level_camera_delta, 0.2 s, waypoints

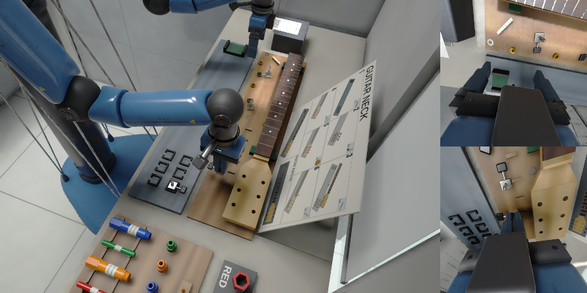R 27 677 412, 0 100 -1, 92 -1 -40, 6. L 145 654 884, 0 100 0, -33 0 -94, 94. Base. Camera 742, 3 82 57, 100 -3 0

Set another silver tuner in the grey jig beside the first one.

R469474497500501500494 L500499500 B500501500
